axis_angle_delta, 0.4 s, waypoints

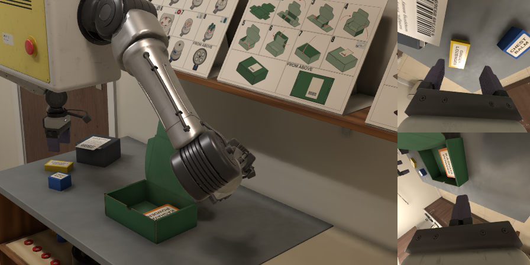R 240 -253 176, -1 64 -77, 1 -77 -64, 0. L 266 478 101, 0 0 -100, -82 -57 0, 73. Base. Camera -735 -1294 855, 64 69 -34, 74 -68 1

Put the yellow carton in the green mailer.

right position: 0.0 0.0 0.1; rotation: -0.86 -0.52 -0.02 1.0; gripper: 0.0
left position: 0.1 1.8 -0.2; rotation: 0.04 0.12 -0.99 0.5
base: 0.0 0.0 0.0
